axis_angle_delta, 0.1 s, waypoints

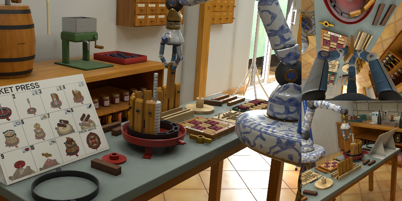R 499 153 286, 2 0 -100, 96 -27 2, 6, tips 0 -20 145, 6 4 144, -6 4 145. Base. Camera -416 1544 572, 57 -78 -25, -80 -59 4

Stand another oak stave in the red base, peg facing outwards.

position: -6.1 5.7 2.9; rotation: -0.01 0.21 -0.98 2.5; gripper: 0.0; thumb: 0.0 1.0 -0.4; index: -1.1 -0.7 -0.7; middle: 1.0 -0.6 -0.7
